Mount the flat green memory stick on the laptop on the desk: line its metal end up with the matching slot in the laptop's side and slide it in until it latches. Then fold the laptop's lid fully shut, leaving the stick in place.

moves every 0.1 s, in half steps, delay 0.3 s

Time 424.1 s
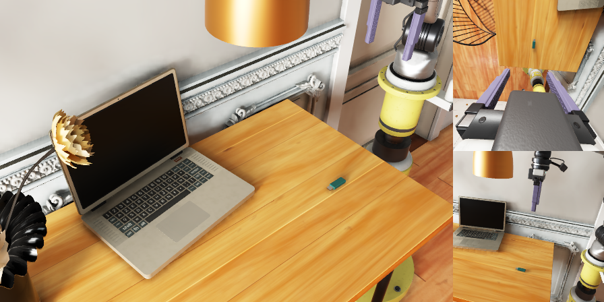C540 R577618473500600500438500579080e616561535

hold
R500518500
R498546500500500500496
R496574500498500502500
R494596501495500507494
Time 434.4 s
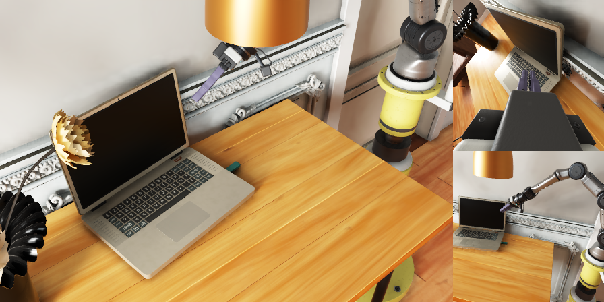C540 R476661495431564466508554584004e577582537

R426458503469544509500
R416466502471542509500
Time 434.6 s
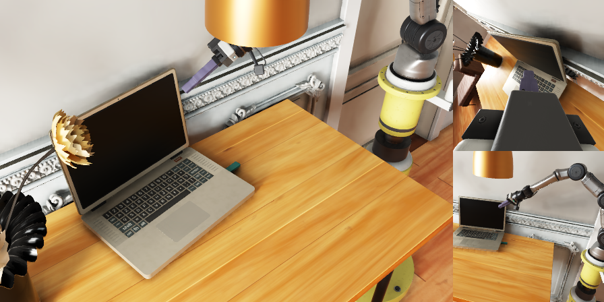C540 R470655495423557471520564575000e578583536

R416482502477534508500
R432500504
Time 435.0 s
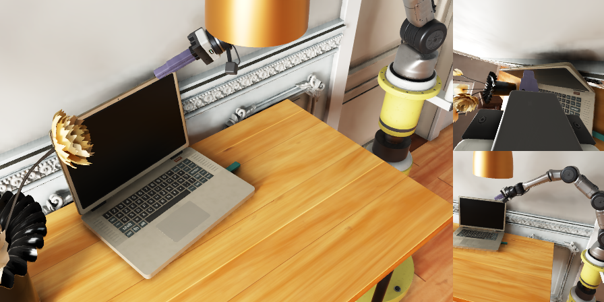C540 R453646496412547487536581547000e570588530

hold
hold
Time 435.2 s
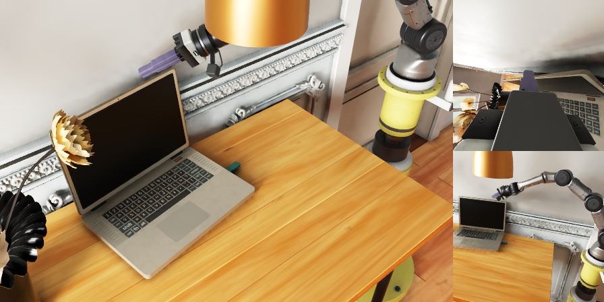C540 R446646496411545491538583541000e565592528

R500500500
R500506500
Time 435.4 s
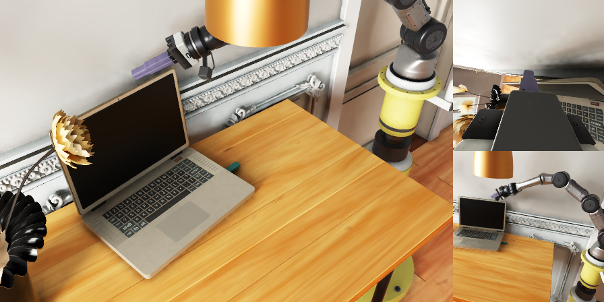C540 R443647497411544492538583541000e562594528

R502518500
R502526498
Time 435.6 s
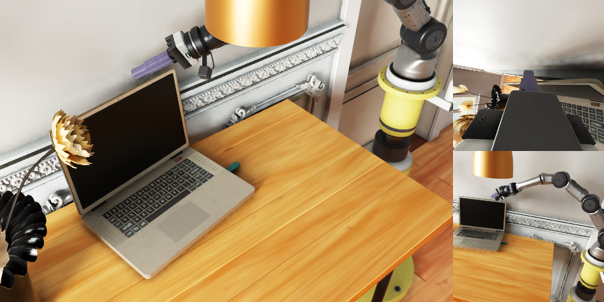C540 R443646497411544492538583541000e562594528

R502524498
R506516495
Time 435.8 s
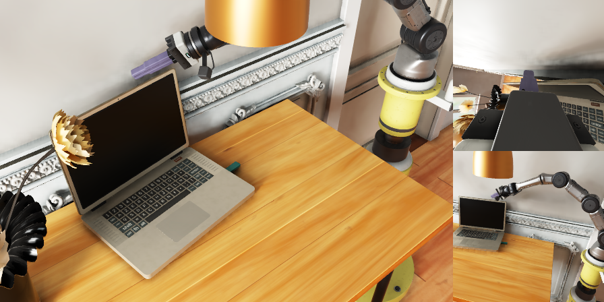C540 R443647497411544492537583541000e562594528

R515514487
R530512473
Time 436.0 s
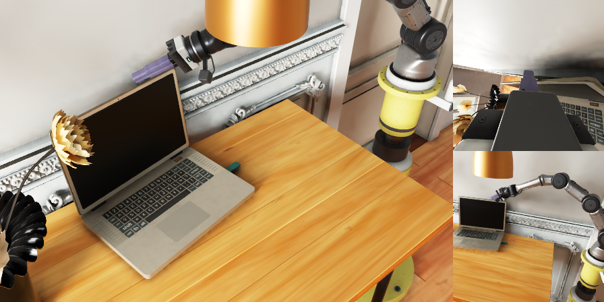C540 R443650497411544492537583541000e562596528

R546512458
R559514446
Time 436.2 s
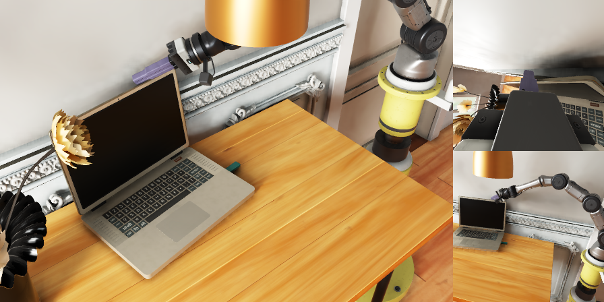C540 R443650496410543492537584540000e562596528

R569522438e540496474
R572530433502496496500
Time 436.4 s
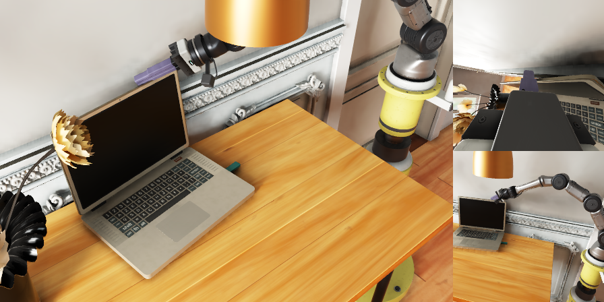C540 R445650494410543492536584540000e564596527

R574542431505492493500
R574554431513486489500
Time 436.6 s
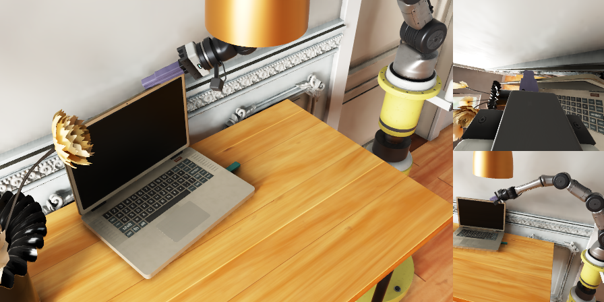C540 R451649489410543492536584540000e567594524

R570564433521482484500
R565574438524478482500
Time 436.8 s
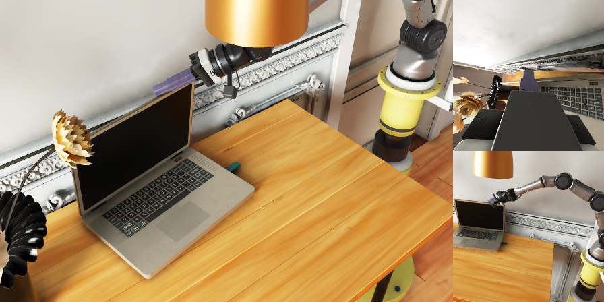C540 R458650483410543492536584541000e572594522

R559580442526476482500
R554582449527476484500
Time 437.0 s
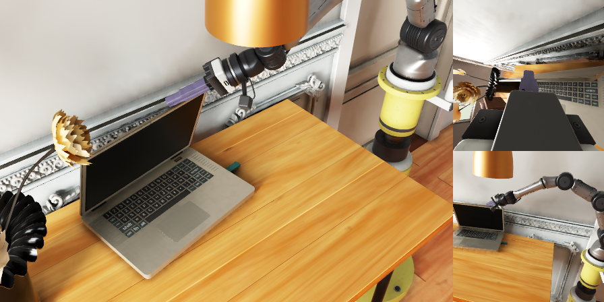C540 R466653475411545490536581546000e575593519

R550584451527476484500
R548590456523480486500
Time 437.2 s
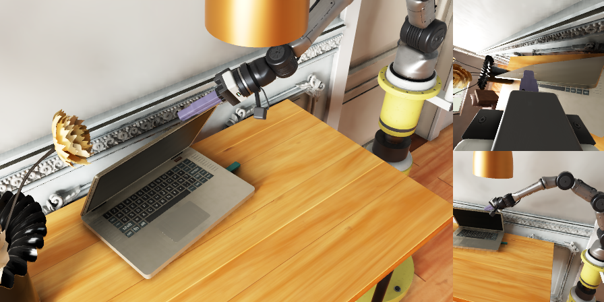C540 R473659468415551488536575555000e577592515

R543596460513486491500
R537598467507492493500
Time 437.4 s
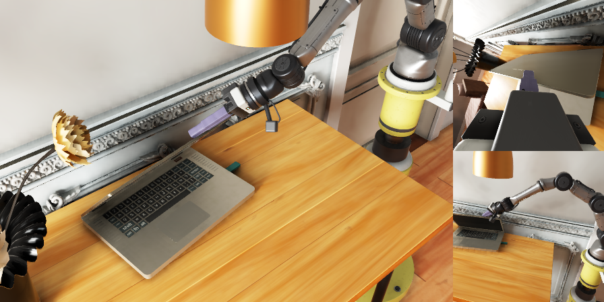C540 R478666463419556486535567565000e577593512

R530594475
R523584484
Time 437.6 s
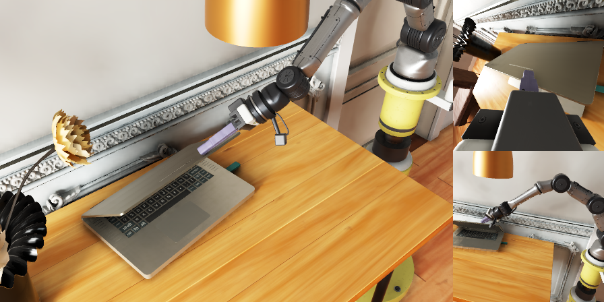C540 R483674458423561485533560573000e577596508

R517574488
R513564493
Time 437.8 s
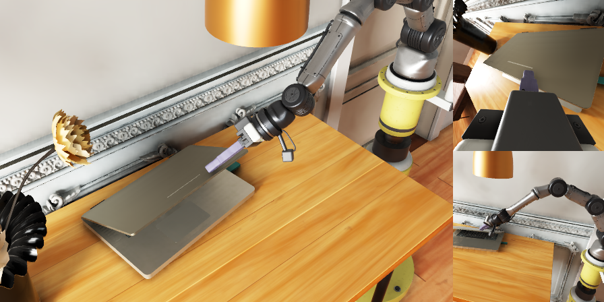C540 R487684454424563484532557576000e576601505

R510556495
R508548497
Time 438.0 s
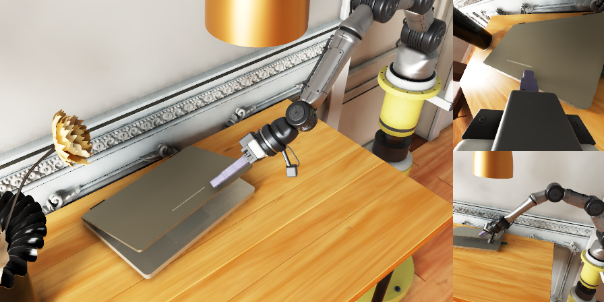C540 R489693452424563484531557576000e576606502

R506540499
R506532499
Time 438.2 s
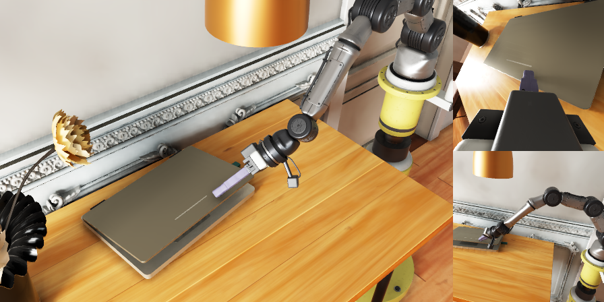C540 R490699451424563484531557576000e575611500

hold
hold
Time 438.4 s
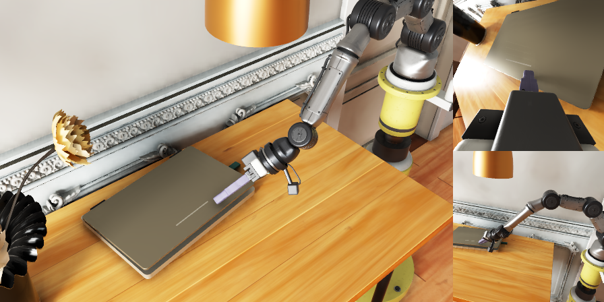C540 R490703451424563484532557576000e575614499

R510488503
R519462506502500498510
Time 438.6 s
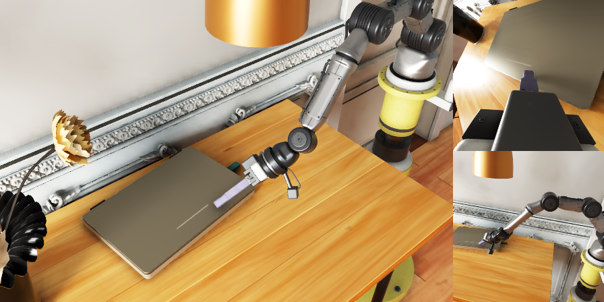C540 R490706450424563484531557576000e574616499

R529438513500500500508
R544430522500500500540
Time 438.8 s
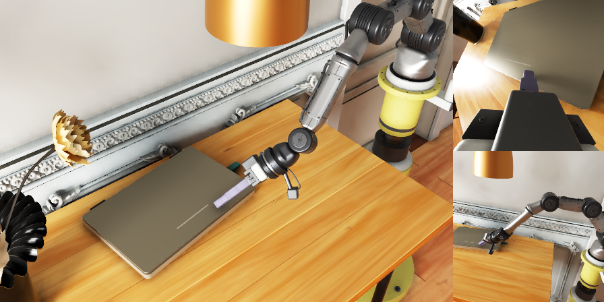C540 R490706450424563484531557576000e574616499

R559438531500500498540
R569452536500500498540
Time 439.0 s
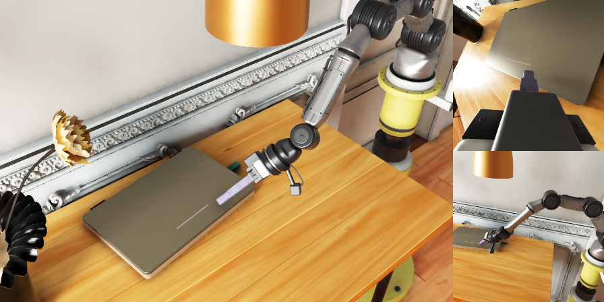C540 R492702451425564484532556576000e576612499

R576466537500500500540e556454537
R576476537500500500540
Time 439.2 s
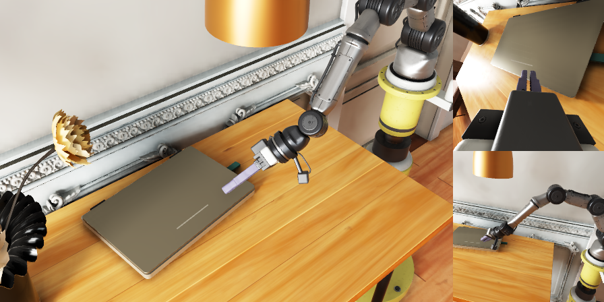C540 R497694453424564484531557576011e580604502

R565486534
R550494526
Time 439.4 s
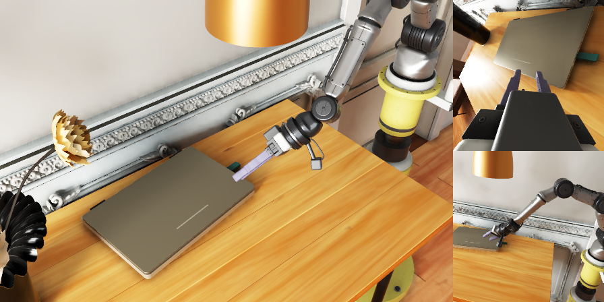C540 R505689457425564484532557576040e586597506

R528500516
hold
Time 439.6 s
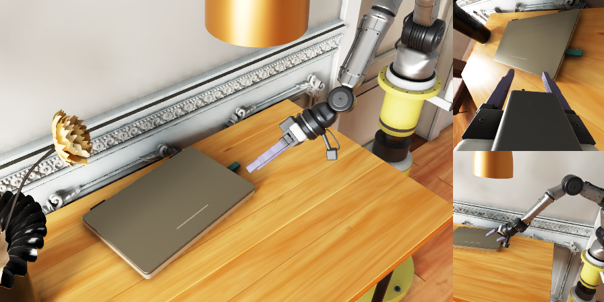C540 R513686462425564483531557576069e592593510

hold
hold
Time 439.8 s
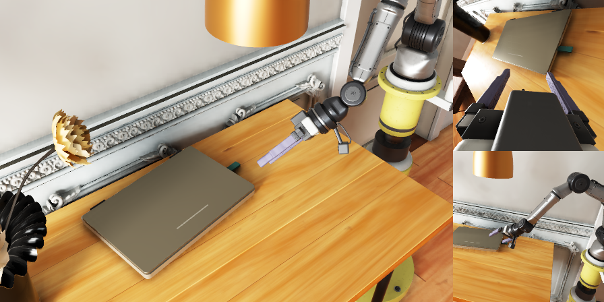C540 R519685465425564483531557576080e596590513

R500500500
hold
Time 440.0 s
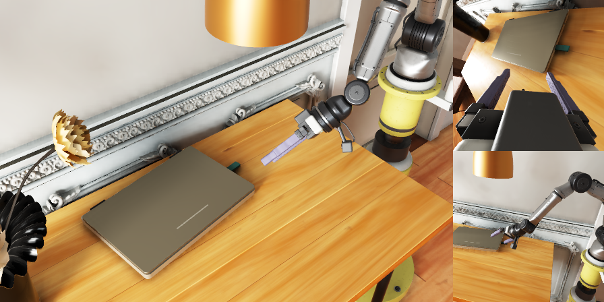C540 R520685465425564484532557576080e596590513

hold
hold
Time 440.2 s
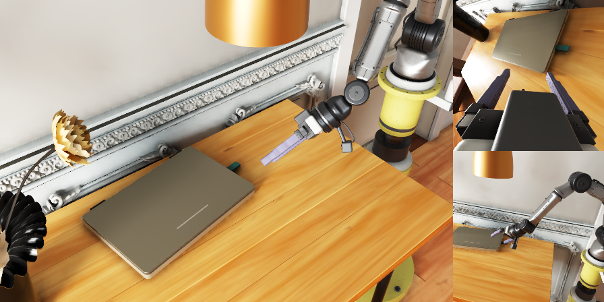C540 R520685465425564484532557576080e596590513

hold
hold
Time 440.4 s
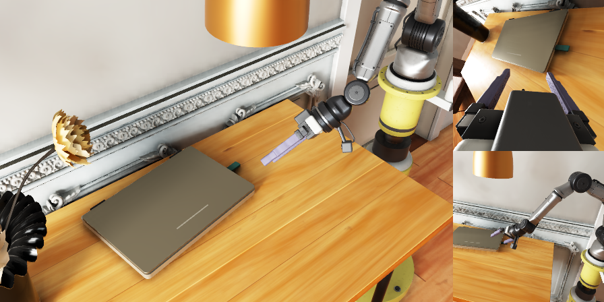C540 R520685465425564484532557576080e596590513

hold
hold
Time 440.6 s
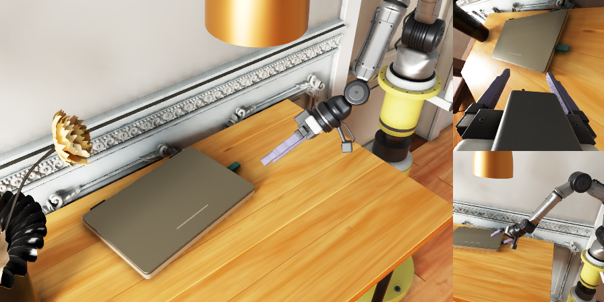C540 R520685465425564484532557576080e596590513

done
